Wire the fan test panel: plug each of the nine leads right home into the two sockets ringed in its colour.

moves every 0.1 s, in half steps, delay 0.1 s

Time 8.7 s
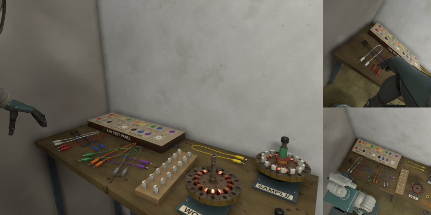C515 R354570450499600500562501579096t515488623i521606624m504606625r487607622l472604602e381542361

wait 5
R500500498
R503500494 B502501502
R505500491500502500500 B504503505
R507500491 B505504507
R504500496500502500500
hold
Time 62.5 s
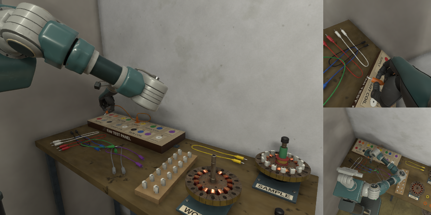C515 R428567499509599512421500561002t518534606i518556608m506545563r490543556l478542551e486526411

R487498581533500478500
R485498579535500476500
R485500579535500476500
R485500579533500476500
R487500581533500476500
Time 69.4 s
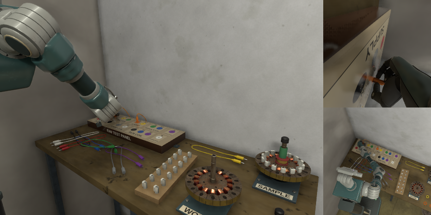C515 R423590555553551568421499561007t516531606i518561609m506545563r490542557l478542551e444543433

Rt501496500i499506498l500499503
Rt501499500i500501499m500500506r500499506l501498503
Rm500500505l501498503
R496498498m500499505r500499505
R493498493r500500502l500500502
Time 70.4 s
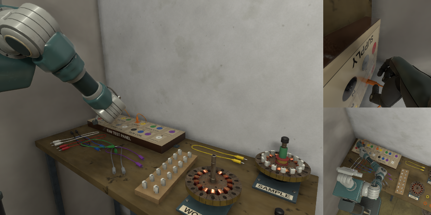C515 R419582550551554567421499561012t517528606i517566608m506543574r490541566l478538559e451542432

R491428491487500509500
R495446493489500505500
R497470492492496501500
R500488484490490499500
R502494478486484496500
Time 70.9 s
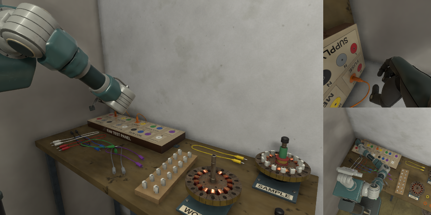C515 R418571548547562563419502558012t517528606i517566608m506543574r490541566l478539560e459534435

R505500470480478496500
R504502464477472493500
R504500460475470491500
R505500458475472489500
R505500458475472487500
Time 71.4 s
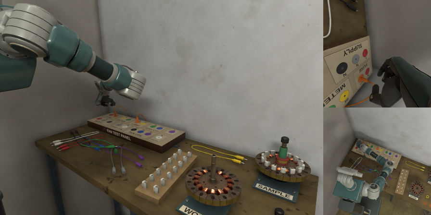C515 R419571538537572559408517536012t517528606i517566608m506543574r490541566l478539560e471521437

R505500458476470485500
R505498458476470485500
R505500456475472487500
R505500454475472487500
R505500452475472487500
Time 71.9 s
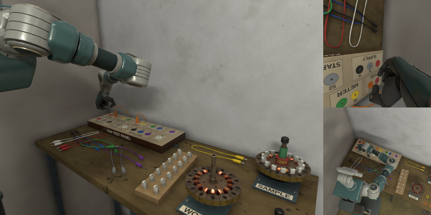C515 R421571526531580552406534504012t517528606i517566608m506543574r490541566l478539560e476511438

R506498450475472489500
R506500450475472489500
R506500450475472487500
R506500448476472485500
R506500448475472487500
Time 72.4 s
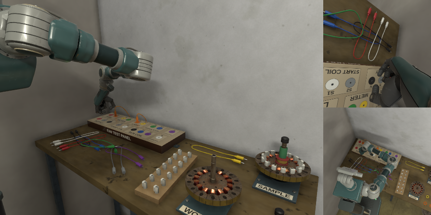C515 R423572513528587541413541472012t517528606i517566608m506543574r490541566l478539560e477507439

R506500448477472487500
R506500446477470487500
R506500446475470487500
R506498448473472487500
R506500448475474487500e492486513
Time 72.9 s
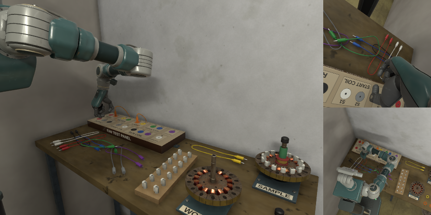C515 R425572498528591529430540441012t517528606i517566608m506543574r490541566l478539560e477504441

R506500450475472487500
R508504449475472487500
R506508448475472487500
R506516448477472487500
R504524448477472487500
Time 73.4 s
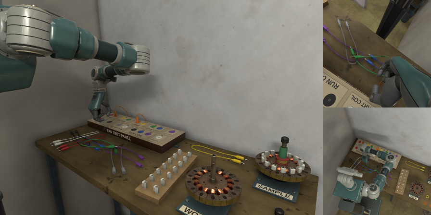C515 R427574484532593517454531417012t517528606i517566608m506543574r490541566l478539560e475502443

R506532448475472487500
R506538448475472487500
R506542448475472487500
R506544448477472487500
R506542450477472485500
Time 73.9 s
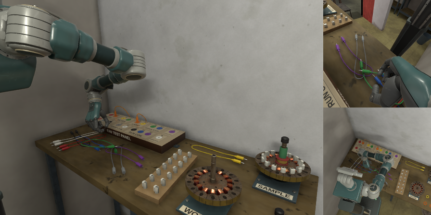C515 R430583471539592507478516404012t517528606i517566608m506543574r490541566l478539560e471507445

R505540454479472486500e468520513
R502534466481474488500
R500526480485482490500
R499516492491488493500
R498506498
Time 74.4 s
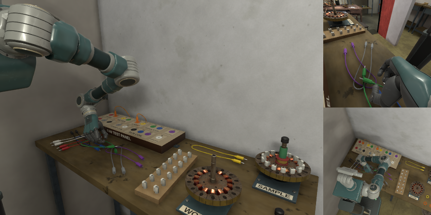C515 R431593462548588501501501400012t517528606i517566608m506543574r490541566l478539560e462513448

hold
hold
R517502496
R533504496498500498500
R533512496
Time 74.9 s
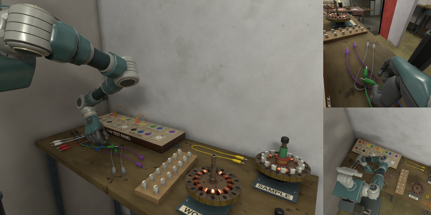C515 R435593462548588501502500400012t517528606i517566608m506543574r490541566l478539560e464513447

R521520496500502498500
R510524497
R502524498
R498522500
R498520500
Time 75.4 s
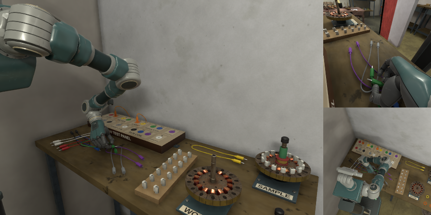C515 R438599461549587500501500400012t517528606i517566608m506543574r490541566l478539560e464516445

hold
R496504498
hold
hold
hold
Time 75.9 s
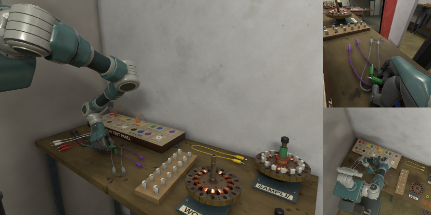C515 R438601461549587500501500400012t517528606i517566608m506543574r490541566l478539560e463517445

hold
Rt500503500i500497500
R496498500t501505500i501495500
hold
Ri500495500
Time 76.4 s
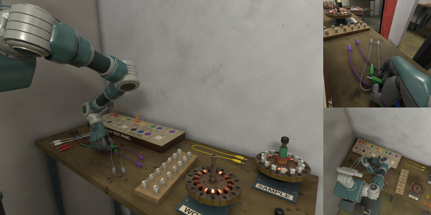C515 R438601461549587500501500400006t518532606i518562608m506543574r490541566l478539560e463516445

Ri500495500
Rt499501500i500495500
Rt500502500i501495500
Rt500500499i500498499
Rt501504498i501496498m500500498r500500498l501500498
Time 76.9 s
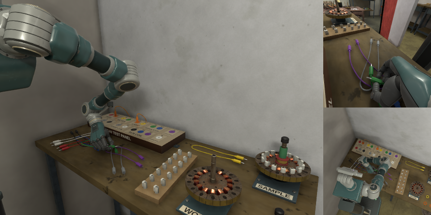C515 R438601461549587500501500400003t518533607i518557609m506543574r490541566l478539560e463516445

Ri501495498m500500497r500500497
Ri501496498m500500497l501500497
Rt500504498m500500497r500500497
Ri501496498m500500497r500500497l500500498
R498494500m500500497r500500497l500500498
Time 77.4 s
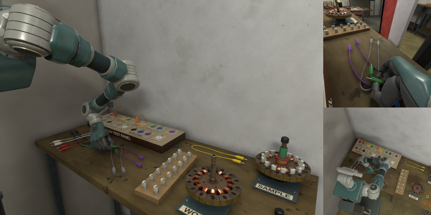C515 R438601461549587500501500400001t518534606i519557608m506543570r490540562l479539556e463516445

R498488500m500500497r500500497l500501498
R498482500
R498480498m500500497r500501498l500501498
R496478498
R498476500
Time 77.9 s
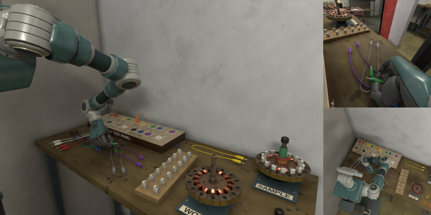C515 R438596461549587500501500400001t518534606i519557608m506543565r490541559l478541553e465514445

R498474500m500501499r499501499l500501499
R498476500
R496484500
hold
hold
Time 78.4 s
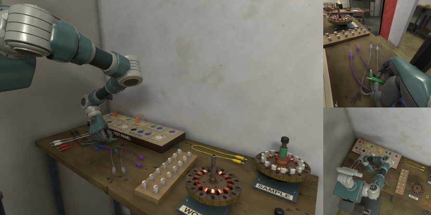C515 R438592461549587500501500400002t518534606i519557608m506544564r490542558l478542552e466512445

hold
R498480498t500505498i500494497e506482505
R498456498t501508496i501491495
R500426498500500502500t501511495i502489494r500501499
R504406496501502506500m500501499l500500499e536434498
R513394493503508512500i501489494e547394495
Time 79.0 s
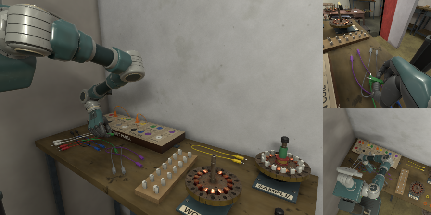C515 R438580461548588501501500400001t518534606i521556608m506544564r490542557l478542552e472502446

R519392488504512519500t502512494r500501499e557386478
R524392487505514523500e561396459
R526394485507514525500
R526394483509516525500
R526394483513516526500e560426416
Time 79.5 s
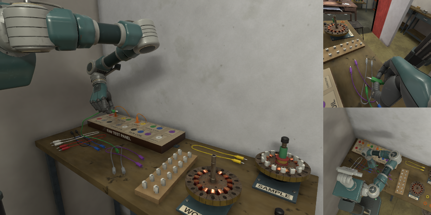C515 R444552458530595502490506401001t518534606i519556608m506545563r490543556l478542551e488477433

R526392483517516524500
R526394483520516522500
R524396483524514521500
R522398484526514521500e536468397
R515402488528514521500e527472400
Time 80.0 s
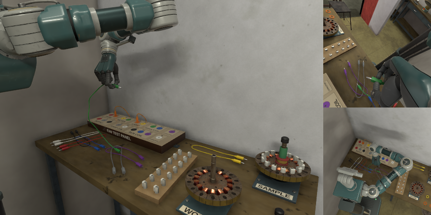C515 R451523454510598519473521406001t518534606i519556608m506545563r490543556l478542551e500464406

R509408491530514519500e518482411
R501414494532512518500e513490421
R496416496532510516500e510494429
R494418497535508514500e505496434
R494420497535508512500e505504442
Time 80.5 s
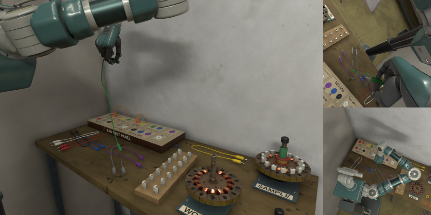C515 R452499453497589546458541419001t518534606i519556608m506545563r490543556l478542551e504460386

R492424499533506512500
R489436505529504511500
R477462522523502515500
R466488534516500518500
R461504544512500519500
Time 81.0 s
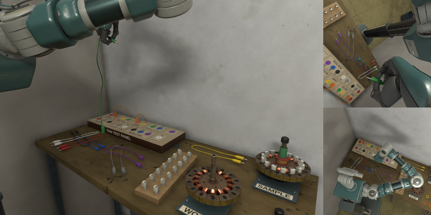C515 R449483456490573568449555434001t518534606i519556608m506545563r490543556l478542551e504461380

R459510544510500519500
R459510542510498517500e502508516
R459508542512498517500e500506518
R459508542512498519500
R459510542512498519500
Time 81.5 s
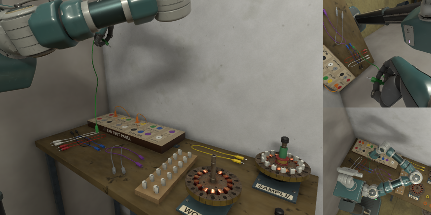C515 R438485469478563575441552438001t518534606i519556608m506545563r490543556l478542551e504463387

R459508542514500518500
R461508540514500518500
R466506532510500515500
R475504521507500511500
R485502510506500505500e500502502
